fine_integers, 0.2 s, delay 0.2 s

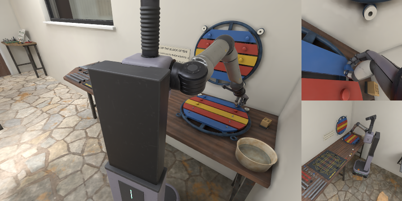R 542 -425 58, 0 0 -100, 70 -71 0, 15, tips 13 25 104, 19 53 105, 6 53 104, -8 36 47. Base. Camera -454 -229 594, 78 35 -51, 41 -91 0
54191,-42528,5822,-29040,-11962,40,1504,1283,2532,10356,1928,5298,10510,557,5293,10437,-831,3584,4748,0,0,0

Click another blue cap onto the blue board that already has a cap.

54180,-42554,5617,-29045,-11964,32,18,1354,3608,10013,1851,4802,10310,520,4802,10245,-828,3547,4772,1,-1,-2
